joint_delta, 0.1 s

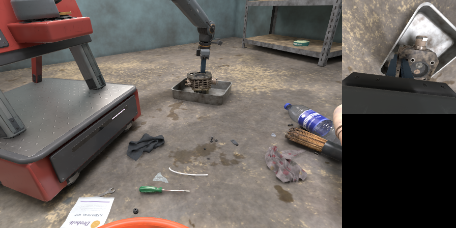R joints -68 83 45 5 54 45, 460 720 93, -8 0 -100, 33 -94 -3, 14. Torso joints 103. Camera 781 -487 509, -36 80 -47, 92 38 -7

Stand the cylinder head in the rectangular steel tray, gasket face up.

R499506490496509506515
